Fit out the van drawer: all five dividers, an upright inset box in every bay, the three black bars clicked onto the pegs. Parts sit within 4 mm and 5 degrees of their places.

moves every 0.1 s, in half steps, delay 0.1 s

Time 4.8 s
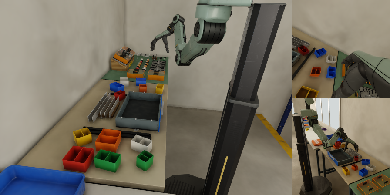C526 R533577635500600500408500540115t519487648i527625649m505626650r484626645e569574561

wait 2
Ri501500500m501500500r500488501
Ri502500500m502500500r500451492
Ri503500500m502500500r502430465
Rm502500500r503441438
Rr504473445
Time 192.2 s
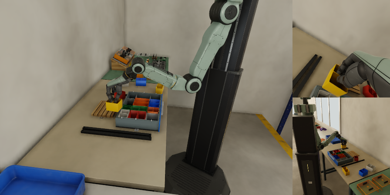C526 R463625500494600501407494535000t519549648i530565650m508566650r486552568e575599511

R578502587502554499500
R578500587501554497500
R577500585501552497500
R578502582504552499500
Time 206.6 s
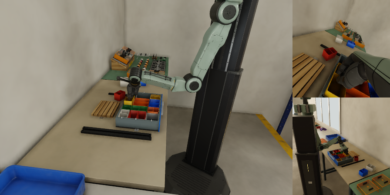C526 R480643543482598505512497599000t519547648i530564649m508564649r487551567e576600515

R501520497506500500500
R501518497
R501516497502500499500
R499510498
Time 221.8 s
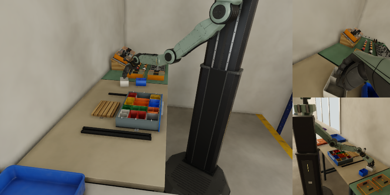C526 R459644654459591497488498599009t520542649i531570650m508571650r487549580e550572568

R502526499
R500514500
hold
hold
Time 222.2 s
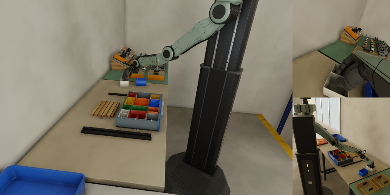C526 R459650654459591497488498599009t520542649i531570650m508571650r487549580e548568571

hold
hold
Rt500504500i500498500m500496500
Rt500505500i500496500m500495500
Rt500505500m500495500
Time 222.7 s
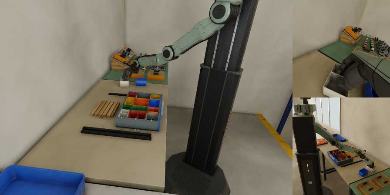C526 R459650654460591497488498599006t520543649i531569650m508569650r487549580e548568571

Rt500505500i500496500m500495500
Rt499500500i500496500m500499500
Ri500497500
Rt500507498i499498499m500496498r500500499
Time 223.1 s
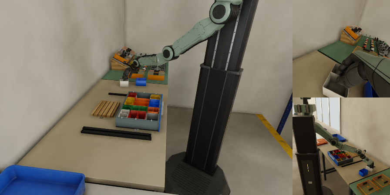C526 R459650654459591497488498599001t520545649i531565650m508565651r487549580e548568571

Rt501514495i498497498m499494497r500500496
Rt502518493i498495497m499492496
Rt502516494r500500496
R500498500t502515495r500500497
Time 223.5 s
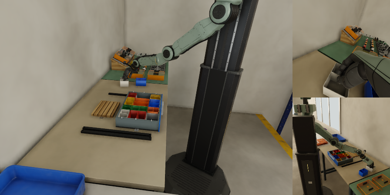C526 R459650654460591497488498599000t519548648i530565649m508565650r487549576e548568571

R500496500r500500497
R500482500r500501497
R500458500
R500436500i499493498r500501497
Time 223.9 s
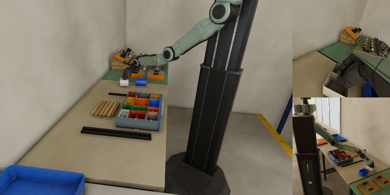C526 R459647654460591497488498599000t519548648i530565649m508565650r487549572e548569570

R500418500
R502420499r500501497
R500432500
R500456500
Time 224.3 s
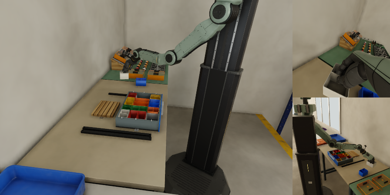C526 R459631654460591498488498599000t519548648i531565650m508565650r487550569e552574567

R498478501r500501499
R500496500
hold
hold
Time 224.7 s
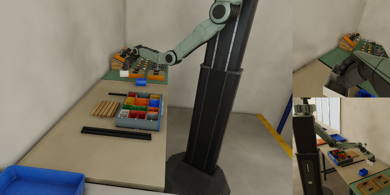C526 R459626654460591497488498599000t519548648i531565650m508565650r487551568e552574567

R507500485501492502500
R518500466501484502500
R531500444500476500500
R539498426500468500500
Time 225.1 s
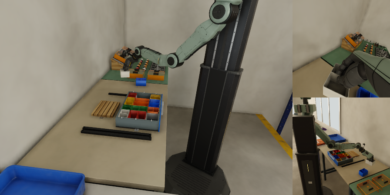C526 R462626649459591494480497598000t519548648i531565650m508565650r487551568e555578564

R547500411500460500500
R550500403501456502500
R551500399499454503500
R551500399498454501500
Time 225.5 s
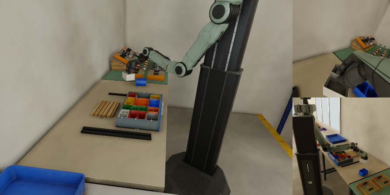C526 R472626629462591484452496588000t519548648i531565650m508565650r487551568e568590554

R551500399498454501500
R550500397498452501500
R551500399498452501500
R551500399498454501500
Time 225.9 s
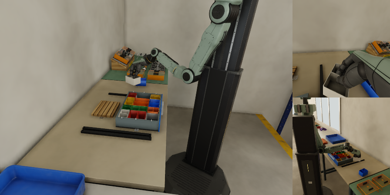C526 R483626606470591473425495566000t519548648i531565650m508565650r487551568e580597543

R550502397498454501500
R550502397497452499500
R550504397496452499500
R548508402496456499500
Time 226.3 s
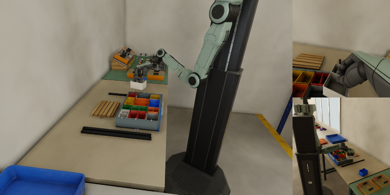C526 R495626583480591464407495537000t520548648i531565650m508565650r487551568e589601535

R539512420497464499500
R528514441498472501500
R517512464498482501500
R508508482497490499500
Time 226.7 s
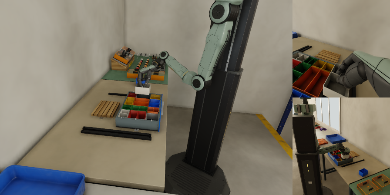C526 R503629567489591460401494513000t520548648i531565650m508565650r487551568e594602528

R504502492
hold
R499500498
hold
R500500500
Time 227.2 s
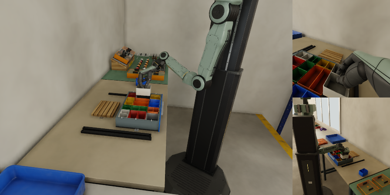C526 R504629565491591459401495511000t520548648i531565650m508565650r487551568e594603528

hold
R500502500
R497510499500500494500
R494520496498500488500
R495522498
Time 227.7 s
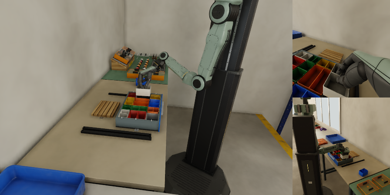C526 R503631565492591459401497511000t520548648i531565650m508565650r487551568e594602528

R498520501
R501514504
R502512506
R501510504502502499500
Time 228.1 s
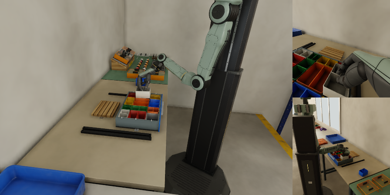C526 R503635565496591458401500511000t519548648i531565650m508565650r487551568e593602529

R498510501
R496508499
R494506500
R498506501501500502500
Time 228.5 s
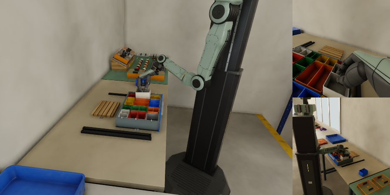C526 R503637566496591459401500512000t520548648i531565650m508565650r487551568e593602528

R502510499499500504500
R504516499499500504500
R504520501501500504500
R502522499
